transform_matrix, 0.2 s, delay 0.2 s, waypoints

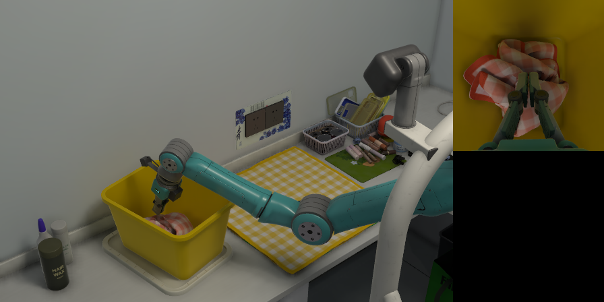R 948 541 138, 35 15 -92, 38 -92 0, 1. Camera -461 1032 1260, 75 -38 -53, -46 -89 -2
matrix: 0.853 0.384 0.354 0.948 0.355 -0.923 0.147 0.541 0.384 0.000 -0.923 0.138; gripper: 0.001

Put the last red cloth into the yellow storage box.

matrix: 0.851 0.390 0.353 0.948 0.361 -0.921 0.147 0.541 0.383 0.002 -0.924 0.137; gripper: 0.029
